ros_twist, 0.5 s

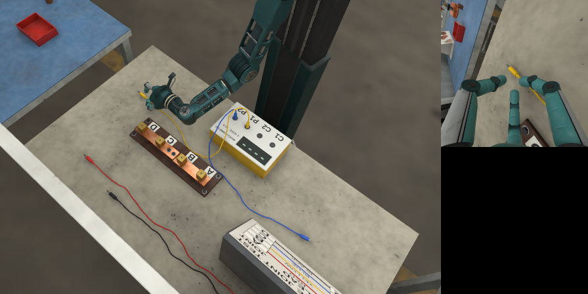R 449 -250 53, 11 -74 -67, -10 66 -74, 24, tips 0 -25 152, 16 9 153, -16 9 153. Base. Camera 783 554 1228, -31 -34 -89, -78 62 4

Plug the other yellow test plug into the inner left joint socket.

twist: {linear: {x: 0.005, y: -0.046, z: -0.030}, angular: {x: 0.00, y: 0.00, z: 0.04}}
gripper: {position: 0.025}
thumb: {thumb_x: 0.000, thumb_y: 0.000, thumb_z: 0.000}
index: {index_x: 0.000, index_y: 0.000, index_z: 0.000}
middle: {middle_x: 0.000, middle_y: 0.000, middle_z: 0.000}
cmd_vel: {linear: {x: 0.000, y: 0.000}, angular: {z: 0.000}}
